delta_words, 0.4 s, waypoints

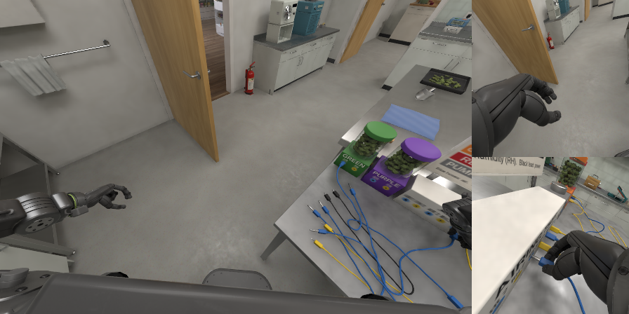R 779 604 145, 25 94 22, 67 0 -74, 8, tips 11 29 104, 17 49 105, 6 50 104, -9 36 47, -18 35 42. L -381 511 230, 38 93 1, 2 0 -100, 21, tips 12 -22 104, 20 -56 105, 6 -56 105, -8 -34 55, -18 -33 50. Base. Head 4 50. Camera 652, 0 77 64, 100 0 0

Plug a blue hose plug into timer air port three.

R right 7 down 2 away 8 tipaway 2 ccw 1 tipright 2 close 8t509542471i498475487m498479487r500500500l501499501 L right 0 tipaway 0 open 1t500500500i500501500r500499499l500500499 B500500500
